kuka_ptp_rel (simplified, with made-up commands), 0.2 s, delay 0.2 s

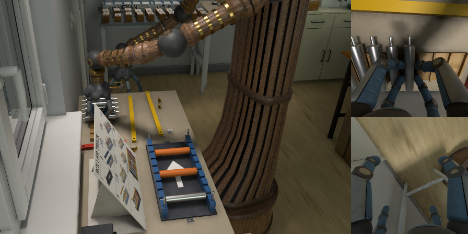R joints 102 46 -112 78 47 -66 -95, 418 -621 656, 0 0 -100, 0 100 0, 195, tips 0 -110 179, 109 0 179, 0 109 179, -109 0 179. L joints -4 64 -95 53 71 -70 1, 700 -144 817, 0 0 -100, -50 87 0, 41, tips 0 31 178, 30 0 178, 0 -30 178, -30 0 178. Torso joints 479. Base. Camera 1090 1406 1753, -39 -76 -51, -90 44 3

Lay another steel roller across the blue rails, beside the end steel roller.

L: PTP_REL {A1 -0.03, A2 0.00, A3 0.01, A4 -0.05, A5 0.02, A6 0.00, A7 -0.04}
L: GRIP(42.2)
L: SET_thumb({thumb_x 0.0, thumb_y -1.7, thumb_z 1.1})
L: SET_index({index_x -2.4, index_y 0.3, index_z 0.3})
L: SET_middle({middle_x -0.9, middle_y 2.7, middle_z 0.1})
L: SET_ring({ring_x 3.0, ring_y 0.3, ring_z 0.6})
